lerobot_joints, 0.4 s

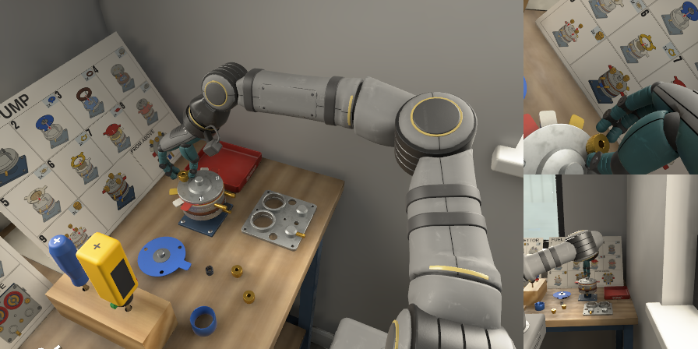R joints 82 70 82 84 -59 50 -18, 536 -233 109, -2 0 -100, 97 24 -2, 20, tips 12 22 105, 20 55 105, 5 55 105. Torso joints 572. Base. Camera 143 204 638, 33 -64 -69, -90 -43 -3
{"j1.pos": 81.6, "j2.pos": 70.3, "j3.pos": 81.8, "j4.pos": 84.2, "j5.pos": -58.6, "j6.pos": 49.6, "j7.pos": -18.2, "grip.pos": 25, "thumb_x.pos": 12.0, "thumb_y.pos": 22.0, "thumb_z.pos": 104.6, "index_x.pos": 20.4, "index_y.pos": 54.9, "index_z.pos": 105.2, "middle_x.pos": 5.2, "middle_y.pos": 54.7, "middle_z.pos": 104.9, "t1.pos": 572.4, "forward.pos": 0.0, "left.pos": 0.0, "turn_left.pos": 0.0}

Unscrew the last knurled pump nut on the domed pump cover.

{"j1.pos": 65.0, "j2.pos": 41.7, "j3.pos": 55.5, "j4.pos": 97.0, "j5.pos": -78.0, "j6.pos": 43.6, "j7.pos": 73.6, "grip.pos": 26, "thumb_x.pos": 13.0, "thumb_y.pos": 22.7, "thumb_z.pos": 104.7, "index_x.pos": 20.4, "index_y.pos": 55.9, "index_z.pos": 105.2, "middle_x.pos": 5.2, "middle_y.pos": 55.4, "middle_z.pos": 104.9, "t1.pos": 572.7, "forward.pos": 0.0, "left.pos": 0.0, "turn_left.pos": 0.0}
